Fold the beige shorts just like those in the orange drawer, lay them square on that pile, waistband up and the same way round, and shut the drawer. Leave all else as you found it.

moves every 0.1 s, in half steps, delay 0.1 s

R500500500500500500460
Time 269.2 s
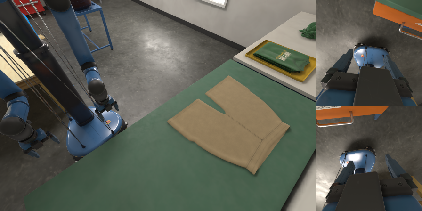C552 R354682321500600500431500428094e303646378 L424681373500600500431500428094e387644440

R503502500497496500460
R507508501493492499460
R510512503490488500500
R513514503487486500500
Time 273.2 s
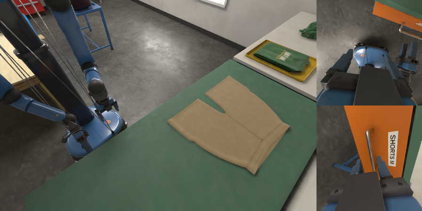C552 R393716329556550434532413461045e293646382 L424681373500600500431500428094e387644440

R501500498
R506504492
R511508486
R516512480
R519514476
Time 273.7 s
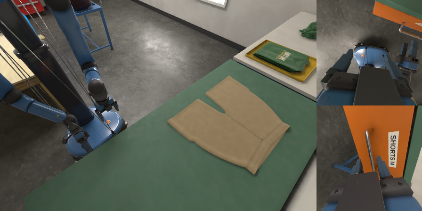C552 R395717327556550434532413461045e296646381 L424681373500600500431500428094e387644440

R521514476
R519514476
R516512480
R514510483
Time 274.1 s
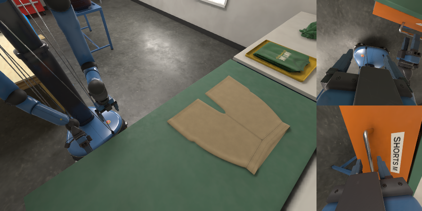C552 R399721322556550434532413462045e304646379 L424681373500600500431500428094e387644440

R507506491
hold
hold
hold
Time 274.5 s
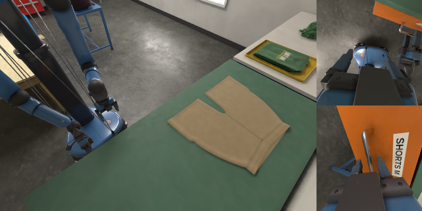C552 R401722320556550434532413461045e305646379 L424681373500600500431500428094e387644440

R500500500500500500460
R500500500500500500460
R500498500500500500460
R500498500500500500461
hold
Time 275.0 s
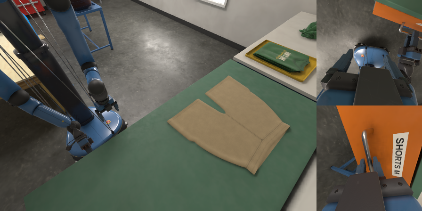C552 R401721320556550434532413462012e305646379 L424681373500600500431500428094e387644440

hold
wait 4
R494504508
R485504516
R479504524
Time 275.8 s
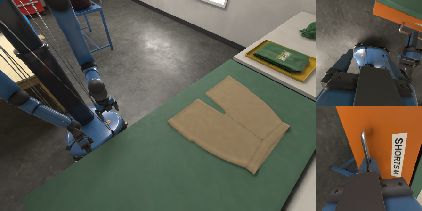C552 R400721321556550434532413462012e304646379 L424681373500600500431500428094e387644440

R475504529
R474504530
R472504532
R470504535
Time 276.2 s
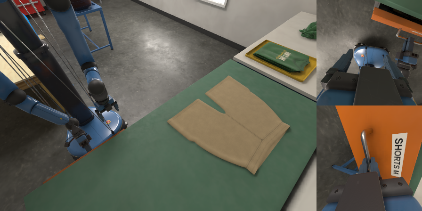C552 R395721327556550434532413462012e298646381 L424681373500600500431500428094e387644440

R469504537
R468504538
R468504538
R468504538
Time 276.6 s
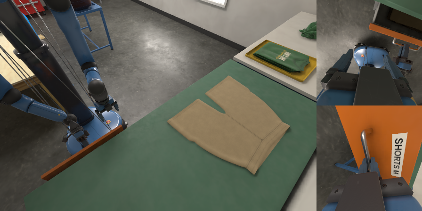C552 R389721335556550433532413462012e290646381 L424681373500600500431500428094e387644440

R468504538
R469504537
R471502533
R472502532
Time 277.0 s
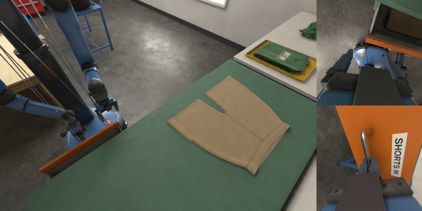C552 R382721343555550433532413462012e284645378 L424681373500600500431500428094e387644440

R474502530
R476502527
R479502524
R485502519
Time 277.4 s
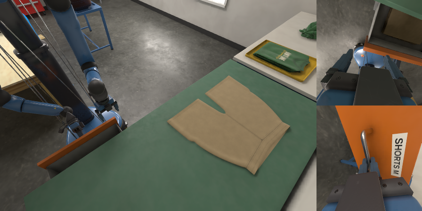C552 R377721349555550433532413462012e281644375 L424681373500600500431500428094e387644440

hold
hold
hold
hold
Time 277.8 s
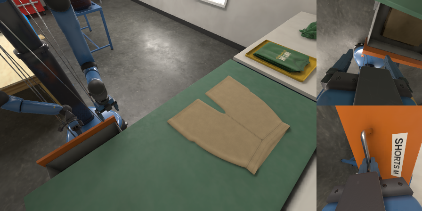C552 R375721351555550433532413462012e281644374 L424681373500600500431500428094e387644440

B499500500
B498500500
B497500500
B496501500
R496502502 B495501500
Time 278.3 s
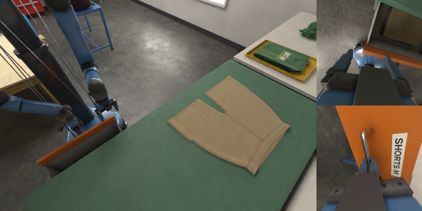C552 R375721351555550433532413462012e280644375 L423681374500600500431500428094e386644441

B494501500
B493500500
B493501500
B492501500
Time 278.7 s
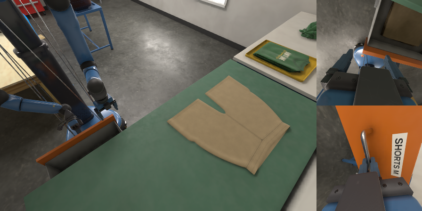C552 R373721353555550433532413462012e278644378 L422681376500600500431500428094e384644444

B491501500
B490501500
B489501500
B488501500
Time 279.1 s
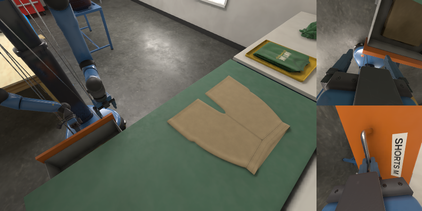C552 R370721356555550433532413462012e275644381 L419681379500600500431500428094e381644447

B488501500
B487502500
B486502500
B486501500
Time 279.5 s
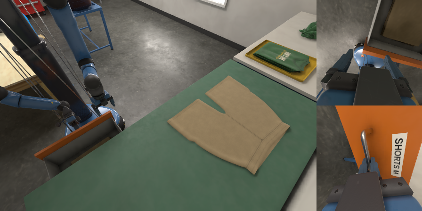C552 R367721361555550433532413462012e271644386 L415681384500600500431500428094e377644451

B486501500
B485502500
B484502500
B484502500
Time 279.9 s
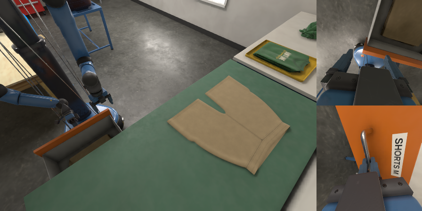C552 R362721366555550433532413462012e267644391 L411681389500600500431500428094e373644457

B484502500
B484502500
B484501500
B483501500
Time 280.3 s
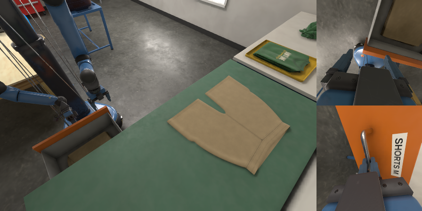C552 R358721372555550433532413462012e262644396 L407681394500600500431500428094e368644462

B483502499
B483502499
B483502500
B483502500
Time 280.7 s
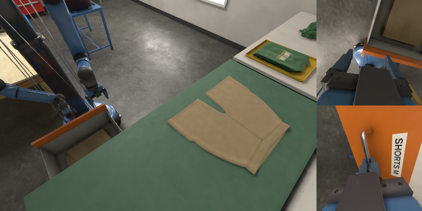C552 R353721377555550433532413462012e257644402 L401681400500600500431500428094e363644468

B484502500
B484501500
B484501500
B484502500
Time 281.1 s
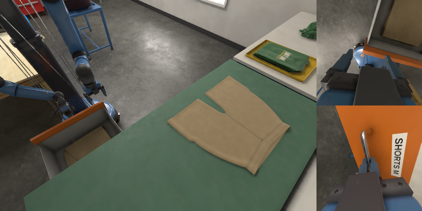C552 R348721383555550433532413462012e253644408 L397681406500600500431500428094e359644473

B485502500
B485502500
B486501500
B487501500
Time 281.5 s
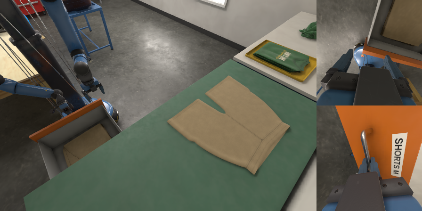C552 R344721388556550433532413462012e248644413 L392681411500600500431500428094e354644479

B487501500
B487502500
B488502500
B489501500
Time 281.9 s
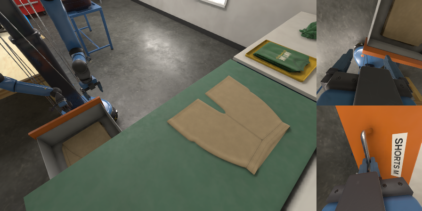C552 R340721393556550433532413462012e245644417 L389681415500600500431500428094e351644483

B489501500
B490501500
B492501500
B493501500
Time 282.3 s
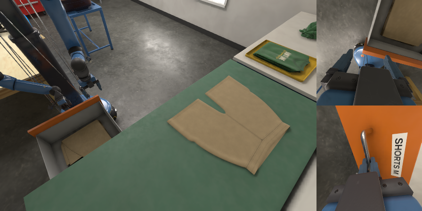C552 R337721396556550433532413462012e242644421 L386681419500600500431500428094e348644486

B493501500
B493500500
B494500500
B496501500
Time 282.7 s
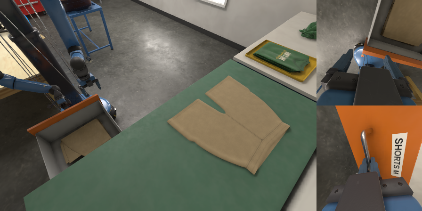C552 R335721399556550433532413462012e240644423 L384681421500600500431500428094e346644489

B497501500
hold
B499500500
hold
